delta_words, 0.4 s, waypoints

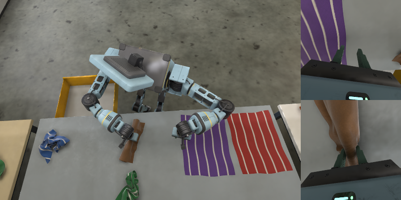R -192 1166 277, 0 100 0, -96 0 28, 31. L 139 1092 266, 1 100 1, -97 0 26, 40. Base. Camera 2000, -4 89 45, 100 5 0

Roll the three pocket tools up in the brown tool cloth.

R up 37 tipaway 0 close 2 L right 0 B500500500
